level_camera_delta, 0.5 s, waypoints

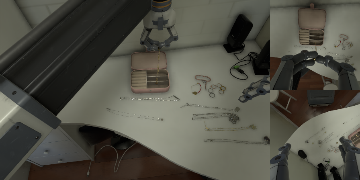R 282 350 175, 0 100 0, -78 0 63, 126, tips 0 -75 146, 12 74 147, -12 74 147. L 50 424 462, 0 100 1, 100 0 0, 0, tips 0 10 129, 12 -2 130, -12 -8 131. Camera 653, -5 82 57, 100 6 0

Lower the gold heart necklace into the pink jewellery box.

R500500500 L502568498501501500500t500498499i500501500m500502499
